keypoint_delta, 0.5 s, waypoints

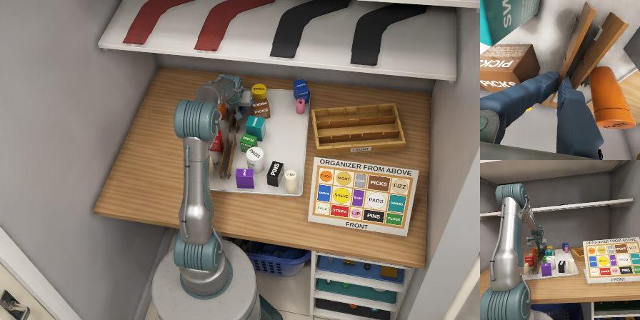R -136 1492 1388, 6 91 42, -99 0 14, 3. Base. Camera 1526, -7 79 61, 100 9 0

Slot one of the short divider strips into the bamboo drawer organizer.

R500444486515494504525493510 B500500500
